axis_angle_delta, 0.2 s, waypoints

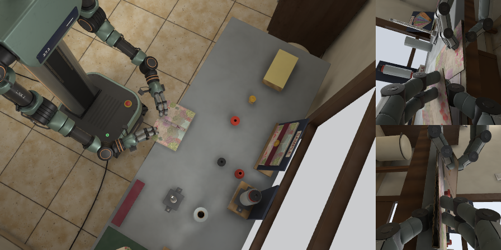R 500 -54 762, 61 79 -7, 5 6 100, 0, tips 0 -8 145, 12 8 146, -12 9 146. L 493 35 790, 72 -68 -14, -26 -9 -96, 0, tips 0 8 145, 12 -4 146, -12 -6 146. Base. Camera 814 -322 2189, -13 25 -96, 87 49 1

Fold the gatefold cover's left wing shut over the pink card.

right position: 0.0 0.0 0.0; rotation: -0.67 0.72 0.19 0.1; thumb: 0.0 2.6 -1.7; index: 0.0 -2.0 -1.0; middle: 0.0 -2.1 -1.0
left position: -0.1 0.4 0.0; rotation: -0.47 0.88 -0.05 0.5; thumb: 0.0 -2.8 -1.8; index: 0.0 2.3 -1.3; middle: 0.0 2.0 -1.1
base: 0.0 0.0 0.0
